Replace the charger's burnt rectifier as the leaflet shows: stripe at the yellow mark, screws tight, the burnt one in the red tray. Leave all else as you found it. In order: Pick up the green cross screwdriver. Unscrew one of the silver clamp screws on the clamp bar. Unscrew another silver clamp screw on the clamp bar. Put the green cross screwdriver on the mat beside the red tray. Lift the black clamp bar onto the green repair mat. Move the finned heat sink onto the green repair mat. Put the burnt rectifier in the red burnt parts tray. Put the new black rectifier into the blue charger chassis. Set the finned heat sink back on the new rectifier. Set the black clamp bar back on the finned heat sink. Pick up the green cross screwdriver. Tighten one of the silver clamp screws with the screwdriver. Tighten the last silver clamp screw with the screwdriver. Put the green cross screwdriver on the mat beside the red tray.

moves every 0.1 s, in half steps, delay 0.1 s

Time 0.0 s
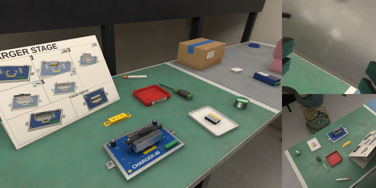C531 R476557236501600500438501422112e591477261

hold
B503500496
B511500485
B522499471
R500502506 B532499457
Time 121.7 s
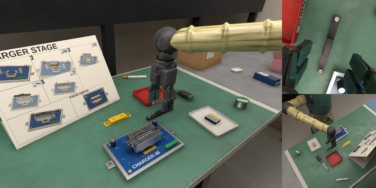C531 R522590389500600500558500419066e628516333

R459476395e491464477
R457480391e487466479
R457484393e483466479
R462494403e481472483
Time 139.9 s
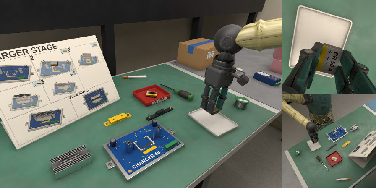C531 R564587380502600500408502462033e653495310

R395492447498568498500e393448481
R397494447496570498500e393454479
R397494447496570498500e393460477
R395494447496570498500e394464473
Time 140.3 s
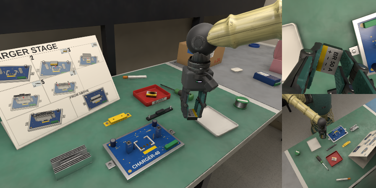C531 R545585370504600497400504507033e634486306

R395494445496570500500e394470469
R397494447494568500500e400476467
R403498451494564500500e406482468
R413506456496558502500e418486471
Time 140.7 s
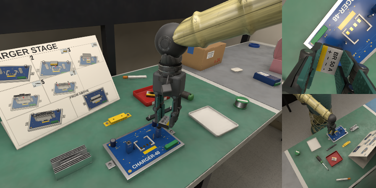C531 R522584359504600492418507556033e611479300

R436522468498542502500e439496484
R463536482498526502500
R484542493498512502500
R496538500
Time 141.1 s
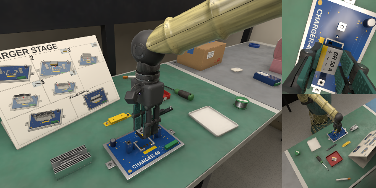C531 R507590351501599489441509580033e595479296

R500524498
R500510500
R500502500
hold
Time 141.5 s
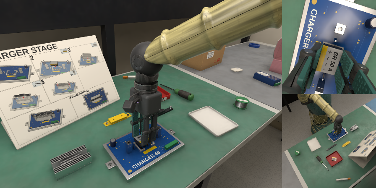C531 R507595351500599489441509580033e594480297

hold
hold
R502502500500502500500
R504506500
R504510500
